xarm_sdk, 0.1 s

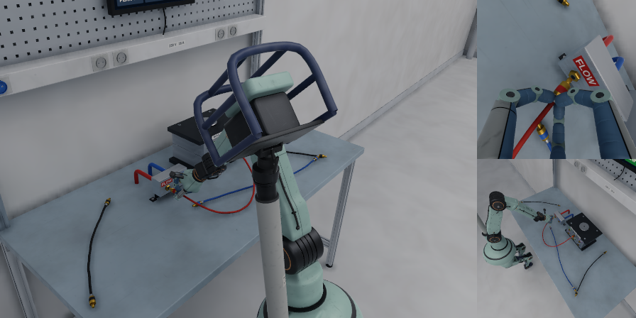R 532 -128 73, 66 6 -75, 29 -94 18, 5, tips 0 -12 133, 6 3 128, -8 9 133. Base. Camera -363 863 1009, 46 -73 -51, -83 -55 4
arm.set_servo_cartesian([532.0, -127.7, 73.1, 166.4, -39.6, 25.9])
arm.set_gripper_position(28)
arm.move_thumb(0.0, -11.8, 132.7)
arm.move_index(5.7, 3.4, 127.8)
arm.move_middle(-8.1, 9.4, 133.3)
base.move(0.0, 0.0, 0.0)

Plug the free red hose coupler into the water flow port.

arm.set_servo_cartesian([538.4, -129.1, 73.8, 166.3, -39.6, 25.9])
arm.set_gripper_position(0)
arm.move_thumb(0.0, -5.4, 128.6)
arm.move_index(5.7, 3.7, 128.4)
arm.move_middle(-2.5, 1.7, 127.6)
base.move(0.2, 0.0, 0.0)
